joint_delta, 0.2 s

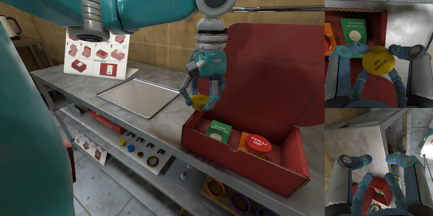R joints 18 80 -27 140 60 -65 -76, 373 -298 921, 45 24 -86, -71 68 -18, 36, tips 0 -24 123, 24 0 123, 0 25 123, -24 0 123. L joints 49 51 -49 114 69 -98 35, 408 230 873, 1 -1 -100, -88 48 -2, 48, tips 0 30 122, 31 0 122, 0 -31 123, -31 0 122. Torso joints 445. Base. Head 49 34. Camera 134 67 1056, 54 62 -57, 76 -65 0

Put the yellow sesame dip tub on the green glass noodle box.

R500500500500500500500501t500500500i499500500m500500500r500500500 L538427474452482488522485t500495498i491501497m500510497r508501499 B500500500 E499500
